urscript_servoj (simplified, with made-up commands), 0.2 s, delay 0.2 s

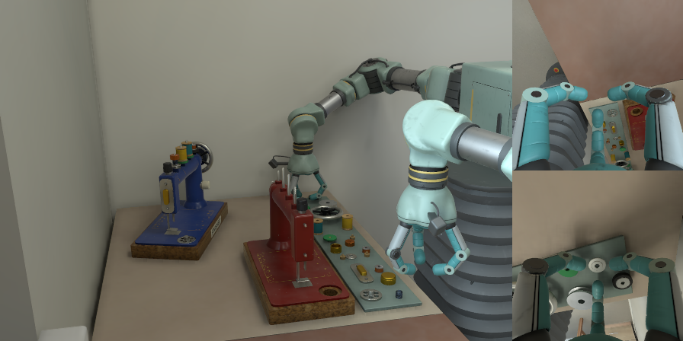R joints 99 74 -124 100 -114 76 -43, 408 -485 20, 0 0 -100, -69 -73 0, 37, tips 0 -27 133, 23 13 133, -23 14 132. L joints 91 67 -84 132 -124 116 44, 359 301 168, 0 0 -100, 95 30 0, 33, tips 0 24 133, 21 -12 132, -21 -12 132. Torso joints 349. Base. Camera 711 1112 600, -10 -95 -29, -99 11 -3
right: servoj([1.7310, 1.2999, -2.1598, 1.7371, -1.9830, 1.3347, -0.7554])
right: rq_move(188)
right: set_thumb([0.000, -0.027, 0.133])
right: set_index([0.023, 0.013, 0.133])
right: set_middle([-0.023, 0.014, 0.132])
left: servoj([1.5956, 1.1646, -1.4740, 2.2994, -2.1621, 2.0234, 0.7685])
left: rq_move(196)
left: set_thumb([0.000, 0.024, 0.133])
left: set_index([0.021, -0.012, 0.132])
left: set_middle([-0.021, -0.012, 0.132])
set_torso([0.349])
set_base([0.000, 0.000, 0.0000])

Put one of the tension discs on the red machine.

right: servoj([1.6878, 1.2862, -2.1586, 1.7189, -1.9748, 1.2873, -0.7448])
right: rq_move(205)
right: set_thumb([0.000, -0.022, 0.133])
right: set_index([0.018, 0.010, 0.133])
right: set_middle([-0.019, 0.011, 0.132])
left: rq_move(195)
left: set_index([0.021, -0.013, 0.133])
left: set_middle([-0.022, -0.013, 0.133])
